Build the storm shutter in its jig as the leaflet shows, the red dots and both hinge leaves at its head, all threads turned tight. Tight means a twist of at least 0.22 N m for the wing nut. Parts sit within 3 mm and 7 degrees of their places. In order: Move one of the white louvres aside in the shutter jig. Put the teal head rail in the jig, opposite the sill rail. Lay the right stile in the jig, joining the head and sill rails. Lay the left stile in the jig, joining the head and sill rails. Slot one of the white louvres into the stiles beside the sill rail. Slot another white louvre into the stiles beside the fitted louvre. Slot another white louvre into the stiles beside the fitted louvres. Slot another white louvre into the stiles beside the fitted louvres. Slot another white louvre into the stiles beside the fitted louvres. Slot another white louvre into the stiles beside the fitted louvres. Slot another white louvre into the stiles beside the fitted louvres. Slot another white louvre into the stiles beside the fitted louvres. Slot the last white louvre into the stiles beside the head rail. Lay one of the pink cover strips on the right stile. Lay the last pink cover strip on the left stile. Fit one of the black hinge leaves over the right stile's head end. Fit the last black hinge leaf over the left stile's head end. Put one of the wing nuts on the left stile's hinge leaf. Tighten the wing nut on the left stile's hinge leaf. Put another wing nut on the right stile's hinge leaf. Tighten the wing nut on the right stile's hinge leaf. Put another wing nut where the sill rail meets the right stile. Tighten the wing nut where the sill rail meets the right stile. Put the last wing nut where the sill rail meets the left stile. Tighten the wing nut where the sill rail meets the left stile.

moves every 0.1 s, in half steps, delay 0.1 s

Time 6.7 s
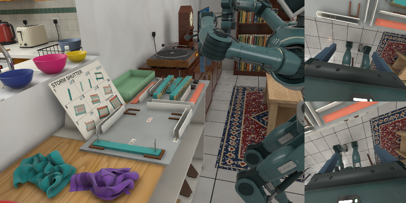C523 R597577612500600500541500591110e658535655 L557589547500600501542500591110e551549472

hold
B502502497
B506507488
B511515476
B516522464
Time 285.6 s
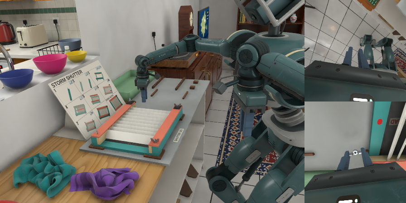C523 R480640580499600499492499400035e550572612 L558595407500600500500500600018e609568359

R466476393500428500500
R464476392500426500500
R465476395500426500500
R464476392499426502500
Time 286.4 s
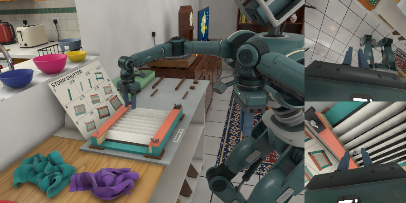C523 R465629535500600500584500446035e527570583 L558595407500600500500500600018e609568359

R470478410499436502500
R477484433500452500500
R485490456500468500500
R494496480499484502500
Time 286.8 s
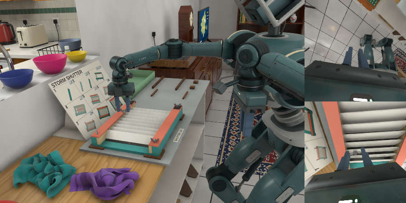C523 R460625518499600500599501485035e521569564 L558595407500600500500500600018e609568359

hold
hold
R499500502
hold
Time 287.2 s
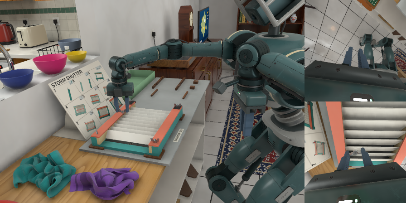C523 R459625517499600499599501489035e521569562 L558595407500600500500500600018e609568359

B505504500
B514512500
B525520501
B532527501
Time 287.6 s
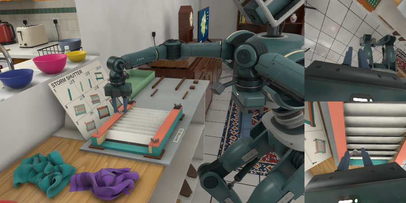C523 R456625514498600499599502489035e519569560 L555595404499600500500500600018e607568357

R498502499501500498500 B536530501
R500500500 B538532500
B536530500
B530525501
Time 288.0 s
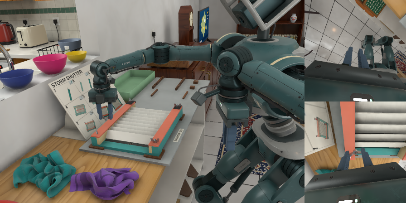C523 R441625499499600499599501489035e505569546 L540595390500600500500500600018e593568343

B522518501
R502498501 B512510500
hold
hold
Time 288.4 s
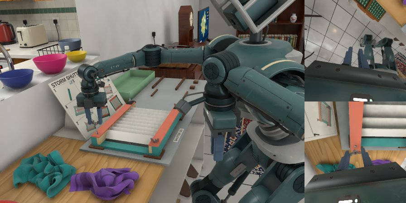C523 R433625491499600500599501489035e495569536 L532596382500600500500500600018e584568334

hold
hold
hold
hold
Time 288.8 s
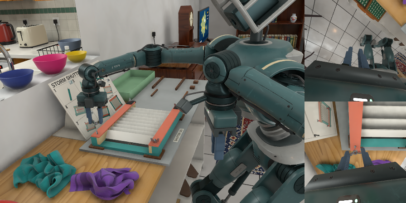C523 R434625492499600499599501489035e496569537 L533595383500600500500500600018e584568334

R500506500
R500514500
R500522500
R500524500499500502500
R500520500
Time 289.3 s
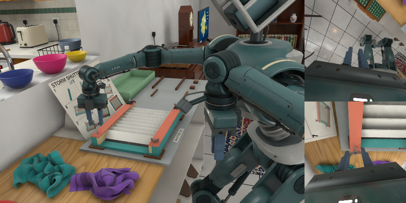C523 R434627492499600499599501489035e496570536 L533595383500600500500500600018e584568334

R499516502
hold
hold
hold
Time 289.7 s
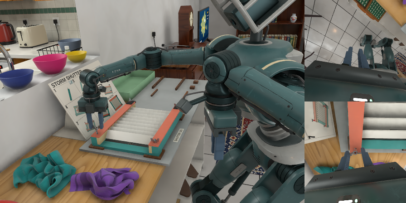C523 R434631492499600499599501489035e496572537 L533595383500600500500500600018e584568334

R499500497500502500500
R499500495497506501500
hold
R500500500
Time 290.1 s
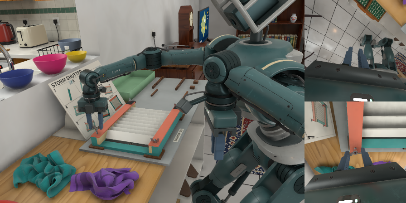C523 R433631491498600498599502487035e496572536 L533595383500600500500500600018e584568334

hold
hold
R500502500
R500504500
R500508500
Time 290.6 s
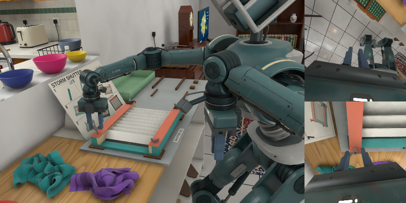C523 R433631491498600498599502487035e496572537 L533595383500600500500500600018e584568334

R500512500
R500516500
R500518500
R500514500
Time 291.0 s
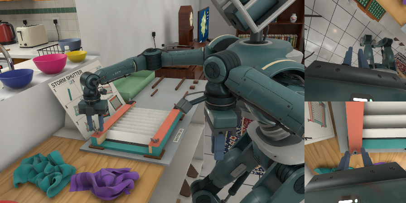C523 R433634491498600498599501487035e496573537 L533595383500600500500500600018e584568334

R500508500
R500504500
hold
hold
R500504500500546500500
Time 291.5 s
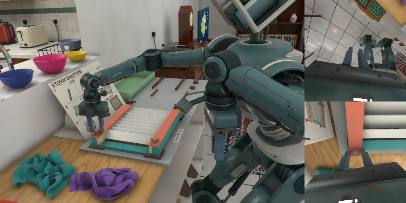C523 R433635491498600498599501487035e496574536 L533595383499600500500500600018e584568334

R500504500500592500500
R500504500498614499500
R500504500498618499500
R500504500498616499500
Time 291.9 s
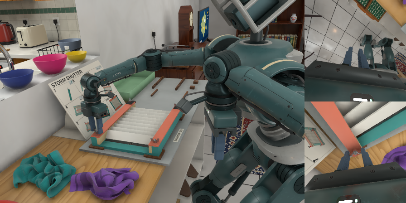C523 R433635491498600498572501431035e496574537 L533595383500600500500500600018e584568334

R500504500498616496500
R500504500497616498500
R498504499497608498510
R498504499497568498509
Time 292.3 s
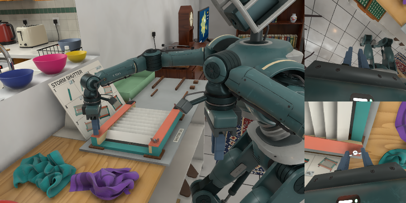C523 R434635491497600499498499400035e496574536 L533595382500600500500500600018e584568334

R500502500498528499500
hold
R497498501
R487494502501500498500
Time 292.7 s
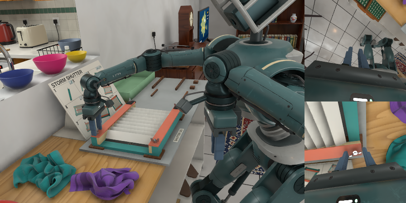C523 R433635491498600498477498403044e496574536 L533595383500600500500500600018e584568334

R477488507502500497500
R477490519
R485496533
R498500546
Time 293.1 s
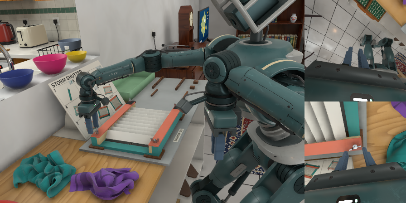C523 R429634494499600499477499403044e495574532 L533595382500600500500500600018e584568334

R511500551
R530500535
R545502511
R553502490
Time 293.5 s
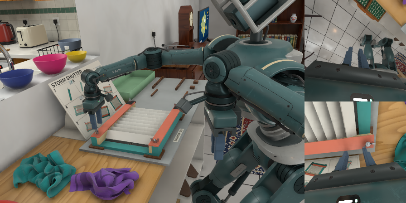C523 R433634502499600499477499403044e497573542 L533595383500600500500500600018e584568334

R550502479
R524500461
R496500449
R471500459
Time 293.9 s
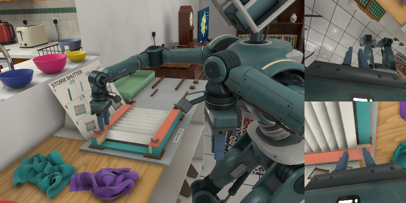C523 R440634497499600500476500403043e498573548 L533595383500600500500500600018e584568334

R455500482
R446500507
R453500521
R476500539
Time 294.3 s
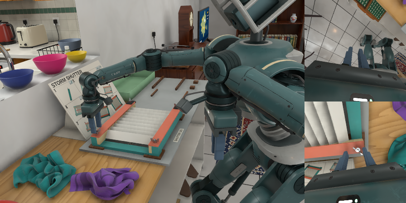C523 R431634494500600499477499403044e496574536 L533595383500600500500500600018e584568334

R502500550
R527500540
R545500518
R554500495e511486551
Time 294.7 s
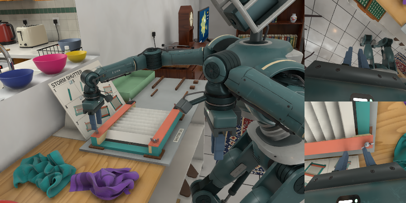C523 R433634502499600499477499403044e496574542 L533595383500600500500500600018e584568334

R550500479
R525500459
R496500449
R473500460
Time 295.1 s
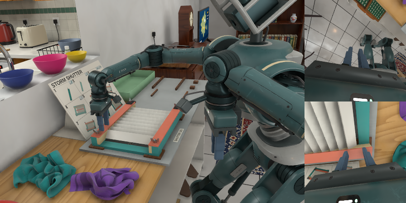C523 R440634497499600500476500403043e498572547 L533595383500600500500500600018e584569334

R456500480
R449500507
R452502522
R475502541
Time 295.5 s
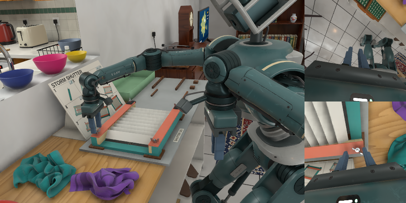C523 R431634494500600499477499403044e495573536 L533595383500600500500500600018e584569334

R504500551
R529500541
R545500518
R554500493
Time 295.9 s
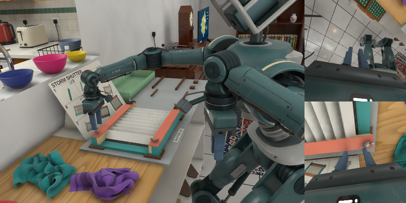C523 R433634502499600499477499403044e496573542 L533595383500600500500500600018e584569334

R550500479
R527500458
R499500448
R473502460
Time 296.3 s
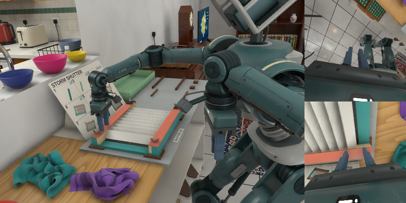C523 R440634497499600500476500403043e498572547 L533595383500600500500500600018e584569334

R455500482
R449500507
R453500521
R476502539
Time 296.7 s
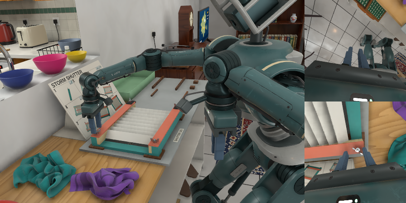C523 R431634494500600499477499403044e495573536 L533595383500600500500500600018e584569334

R502502550
R529502541
R545500518
R554500495
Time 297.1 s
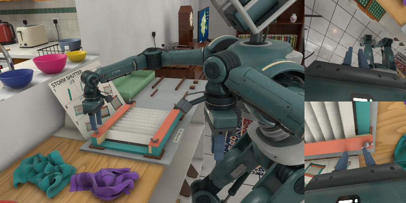C523 R433635502499600499477499403044e496573541 L533595383500600500500500600018e584569334

R552500480
R526500460
R496500449
R471500459
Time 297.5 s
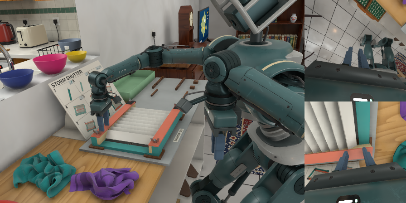C523 R440635497499600500476500403043e498572548 L533595383500600500500500600018e584569334

R457500481
R453500509
R460502516
R489504498
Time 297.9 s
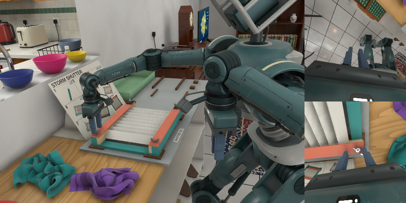C523 R432635494500600499477499403044e496574536 L533595382500600500500500600018e584569334

R518508474
R519506476
R508502491
hold
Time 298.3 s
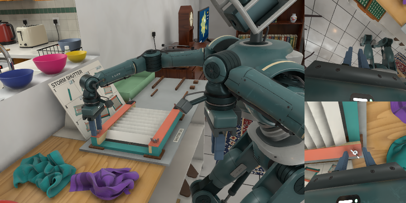C523 R434636491499600500477499403044e495574535 L533595383500600500500500600018e584569334

R500500500500500500477
hold
hold
hold
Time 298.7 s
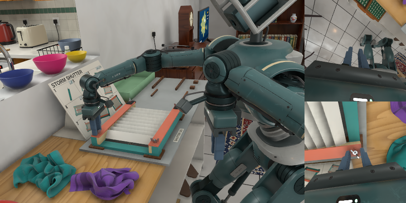C523 R434636491499600500477499403026e495574535 L533595383500600500500500600018e584569334

hold
hold
R500500500500508500500
R500500500500546500500
R498500499500588500500
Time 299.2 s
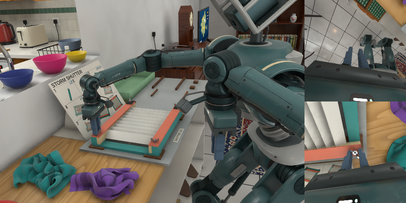C523 R434636491499600500475499403021e495574535 L533595383500600500500500600018e584569334

R498500499500610500500
R501500498500606500497
R501500498500570500508
hold
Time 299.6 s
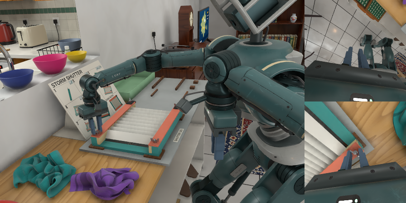C523 R434636491499600500419499442020e495574535 L533595383500600500500500600018e584569334

hold
hold
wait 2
R499500497500540500500
R499500497500576500500
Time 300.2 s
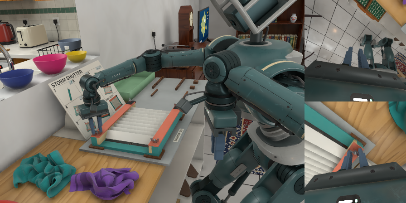C523 R434636491499600500412499452020e495574535 L533595383500600500500500600018e584569334

R501500498500574500490
R501500498500550500509
R500500500500526500500
hold
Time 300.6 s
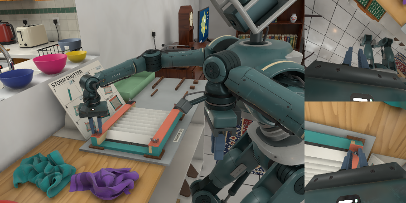C523 R434636491500600500400500494021e495574535 L533595383500600500500500600018e584569334

hold
hold
hold
R498500499500514500500
R498500499500524500500
